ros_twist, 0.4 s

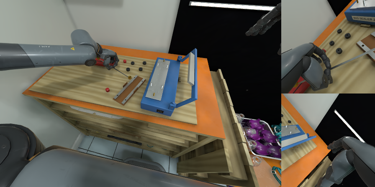R 522 -303 320, 0 0 -100, 97 26 0, 96, tips 17 -13 122, 29 106 123, 6 107 125, -18 107 121. L 582 272 75, 1 0 -100, -95 30 -1, 0, tips 17 -37 108, 24 -52 109, 6 -45 63, -14 -43 56. Base. Camera 123 14 481, 59 12 -80, 19 -98 0

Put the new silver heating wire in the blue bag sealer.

right_twist: {linear: {x: 0.000, y: 0.000, z: 0.000}, angular: {x: 0.00, y: 0.00, z: 0.00}}
right_gripper: {position: 0.096}
right_thumb: {thumb_x: 0.000, thumb_y: 0.000, thumb_z: 0.000}
right_index: {index_x: 0.000, index_y: 0.000, index_z: 0.000}
right_middle: {middle_x: 0.000, middle_y: 0.000, middle_z: 0.000}
right_ring: {ring_x: 0.000, ring_y: 0.000, ring_z: 0.000}
left_twist: {linear: {x: -0.021, y: -0.260, z: 0.081}, angular: {x: 0.01, y: 0.01, z: -1.09}}
left_gripper: {position: 0.001}
left_thumb: {thumb_x: 0.000, thumb_y: 0.000, thumb_z: 0.000}
left_index: {index_x: 0.000, index_y: 0.000, index_z: 0.000}
left_middle: {middle_x: 0.000, middle_y: 0.000, middle_z: 0.000}
left_ring: {ring_x: 0.000, ring_y: 0.000, ring_z: 0.000}
cmd_vel: {linear: {x: 0.000, y: 0.000}, angular: {z: 0.000}}
